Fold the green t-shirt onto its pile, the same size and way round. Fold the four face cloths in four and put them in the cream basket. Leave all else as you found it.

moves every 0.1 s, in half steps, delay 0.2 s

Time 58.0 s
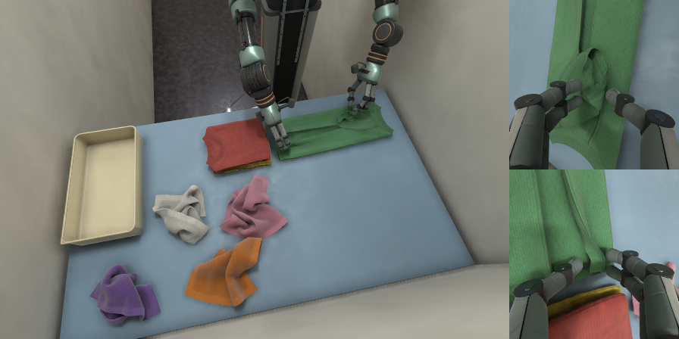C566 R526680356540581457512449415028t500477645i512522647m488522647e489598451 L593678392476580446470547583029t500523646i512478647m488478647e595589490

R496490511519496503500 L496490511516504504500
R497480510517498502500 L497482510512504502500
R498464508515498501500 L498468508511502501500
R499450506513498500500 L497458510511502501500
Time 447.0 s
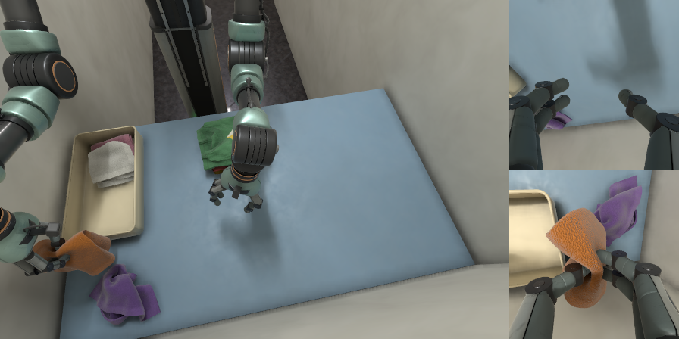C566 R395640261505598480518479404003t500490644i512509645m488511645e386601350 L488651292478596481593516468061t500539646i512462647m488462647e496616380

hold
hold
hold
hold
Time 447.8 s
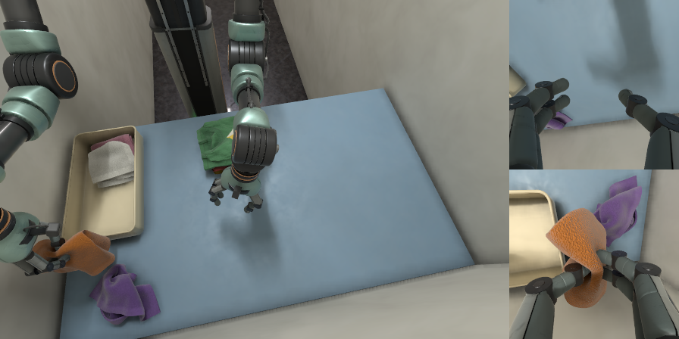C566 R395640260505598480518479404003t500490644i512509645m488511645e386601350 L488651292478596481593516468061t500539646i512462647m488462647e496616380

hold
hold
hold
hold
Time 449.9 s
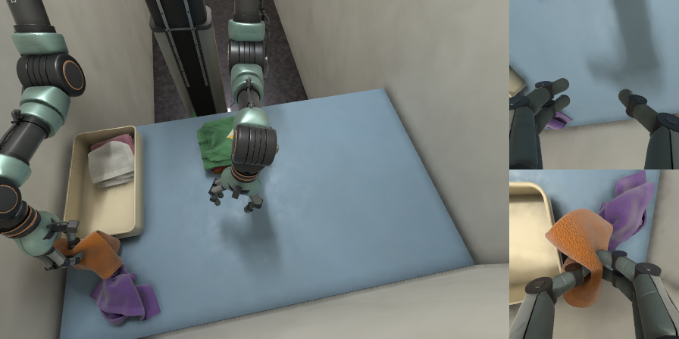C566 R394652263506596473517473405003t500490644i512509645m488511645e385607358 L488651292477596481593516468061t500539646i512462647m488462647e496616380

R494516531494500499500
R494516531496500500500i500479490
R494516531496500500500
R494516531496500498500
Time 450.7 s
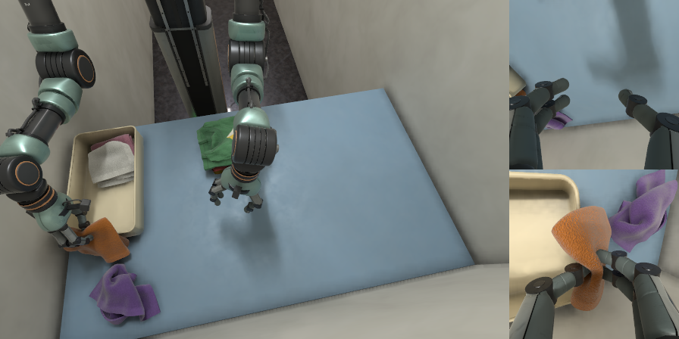C566 R392660275508594467517466407002t500491644i512509645m488511645e382616373 L488651292477596481593516468061t500539646i512462647m488462647e496616380

R495512529
R494512531
R494510531
R495510529
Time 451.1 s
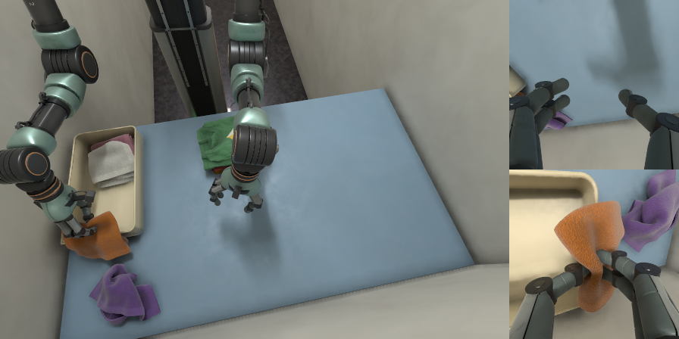C566 R391663281508594467517466408002t500491644i512509646m488510645e381619379 L488651292477596481593516468061t500539646i512462647m488462647e496616380

R495510529
R494510531
R495506527
R498502517
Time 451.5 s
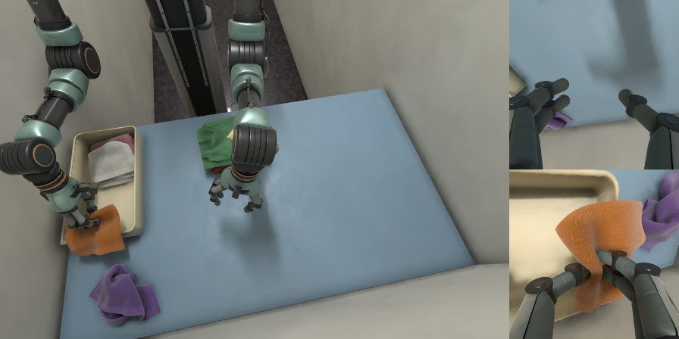C566 R390666287508594467517466408002t500490644i512509645m488510645e379621385 L488651292478596481593516468061t500539646i512462647m488462647e496616380

hold
hold
hold
R501498503
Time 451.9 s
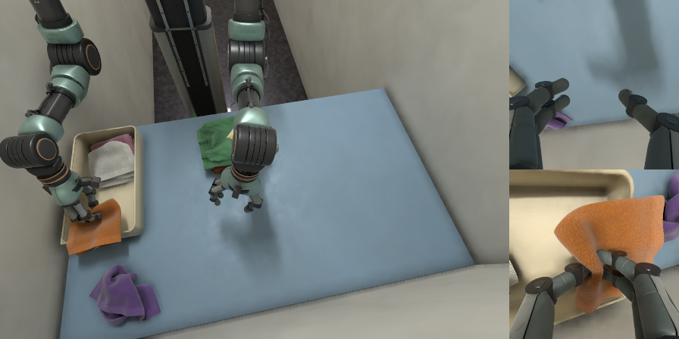C566 R389667290508594467517466408002t500490644i512509646m488510645e378622389 L488651292478596481593516468061t500539646i512462647m488462647e496616380

R501498503500500500500
hold
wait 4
R501506514
R502514526502500501500
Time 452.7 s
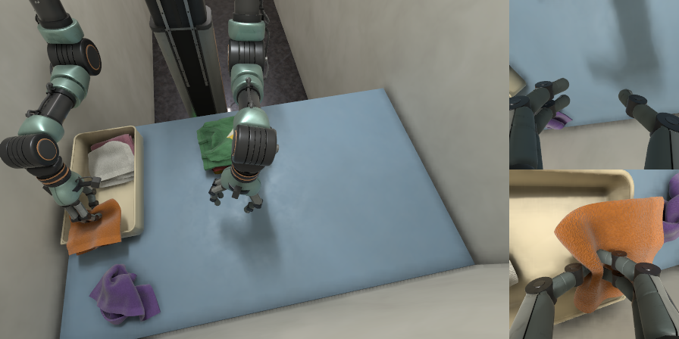C566 R389667290508594467517466408002t500490644i512509645m488510645e378622389 L488651292478596481593516468061t500539646i512462647m488462647e496616380

R502518530504500502500
R500518530
R499516527503500499500
R500516525504500500500
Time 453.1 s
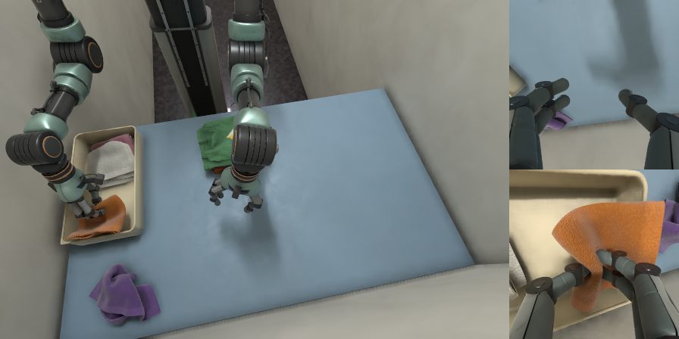C566 R389670294508594468517467407002t500490644i512509645m488510645e379622392 L488651292478596481593516468061t500539646i512462647m488462647e496616380

R499514522
R498514524504502502500
R497512521506502501500
R497512521506500501500
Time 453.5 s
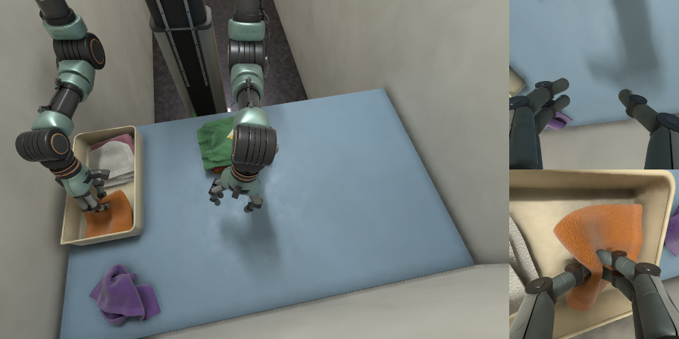C566 R389674299508595470517469406002t500490644i512509645m488510645e379623396 L488651292478596481593516468061t500539646i512462647m488462647e496616380

R497512519
R497512519504500502500
R497510519506500501500
R498508517
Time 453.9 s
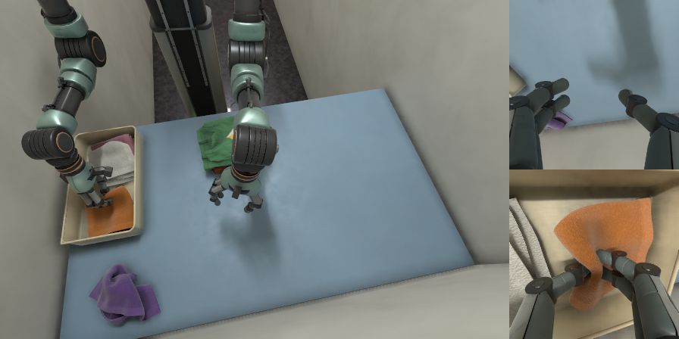C566 R389677303507596473518473405002t500490644i512509645m488510645e379623399 L488651292478596481593516468061t500539646i512462647m488462647e496616380

R499504511
hold
hold
Ri500480490m500482491
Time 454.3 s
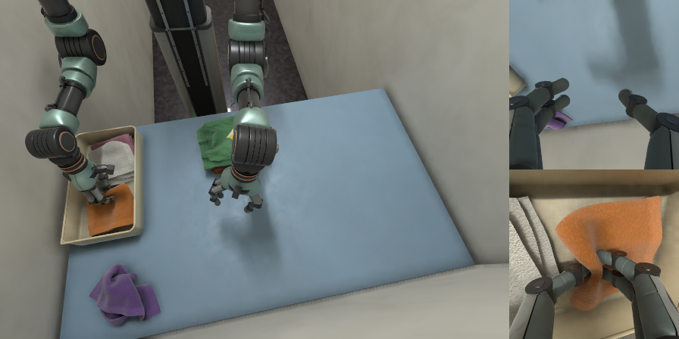C566 R388679306506597476518475405002t500490644i512509645m488510645e378623400 L488651292478596481593516468061t500539646i512462647m488462647e496616380

Rt500515491i500489494m500491495
Rt500494499i500507499m500508500
Rt500480502i500520501m500519502
Rt500477502i500522501m500521502
Rt500479502i500520502m500518502
Rt500491500i500509500m500508500
Rt500499500i500502500m500502500
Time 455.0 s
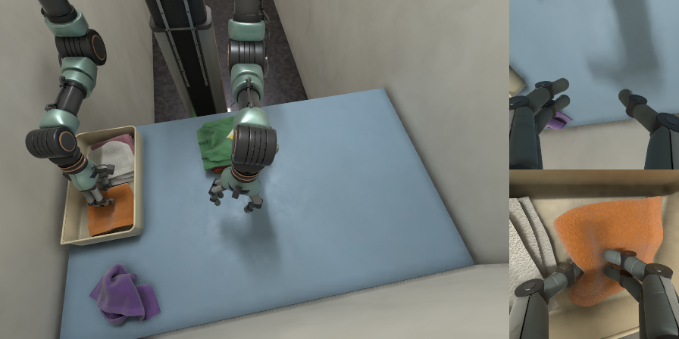C566 R388679306506597476518475405031t500475645i512524646m488524646e379623400 L488651292478596481593516468061t500539646i512462647m488462647e496616380

hold
R499496502
Ri500499500
R501494503
R501492503
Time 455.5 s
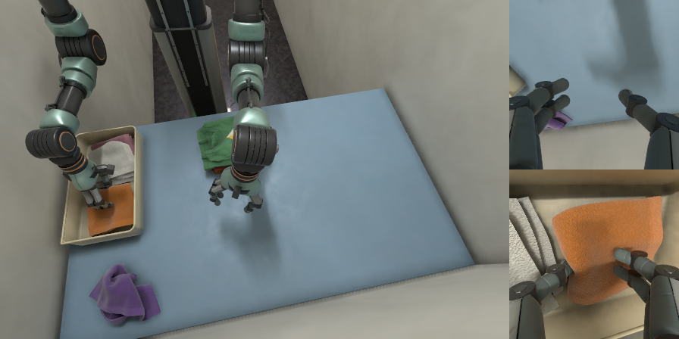C566 R388679306506597476518475405047t500468645i512532646m488531647e378623400 L488651292478596481593516468061t500539646i512462647m488462647e496616380

R501492503
R498492504
R500492504
R500492504
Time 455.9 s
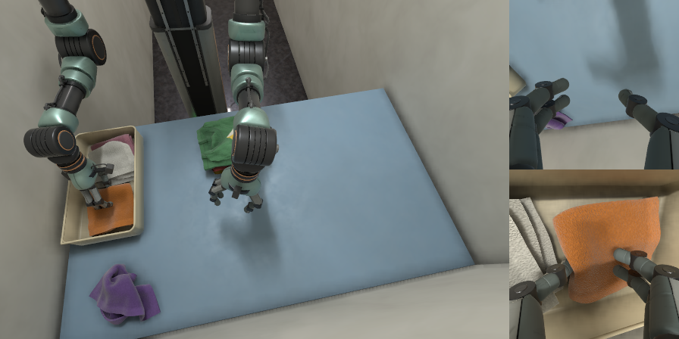C566 R388678307506597476518475405047t500468645i512531646m488531647e378623400 L488651292478596481593516468061t500539646i512462647m488462647e496616380

R499490506
R498486508
R498484512
R499482515
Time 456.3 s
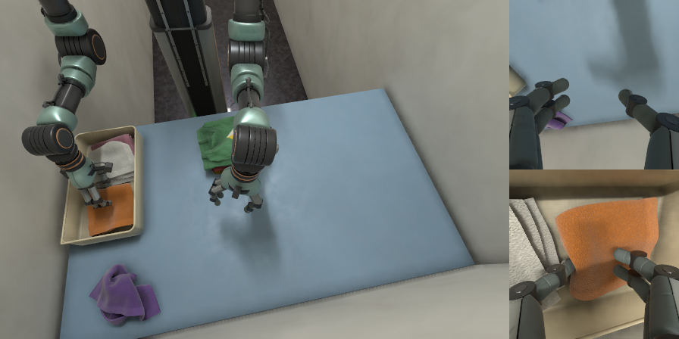C566 R388676307506597476518475405047t500468645i512531646m488531647e378623401 L488651292478596481593516468061t500539646i512462647m488462647e496616380

R500478513
R500474509502500501500
R500468504504500502500
R501458498504500500500
